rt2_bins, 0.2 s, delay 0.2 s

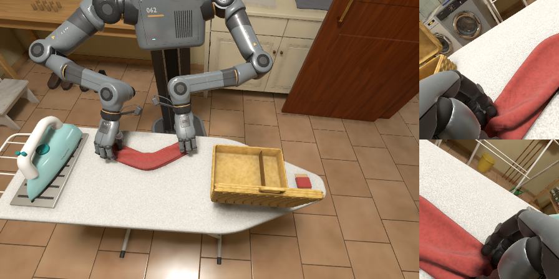R 502 -278 900, 0 0 -100, 83 -55 0, 28, tips 17 25 124, 26 69 124, 6 69 125, -14 68 121. L 521 -29 903, -2 0 -100, -100 -6 2, 28, tips 17 -24 123, 25 -69 124, 6 -68 124, -15 -69 121. Base. Camera 997 -73 1607, -55 18 -81, 23 97 5

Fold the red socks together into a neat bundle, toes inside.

0 127 127 143 128 126 141 153 128 127 128 128 129 129 128 129 128 128 129 128 128 128 144 128 126 116 110 128 132 128 128 123 128 128 123 128 128 122 128 128 128 128
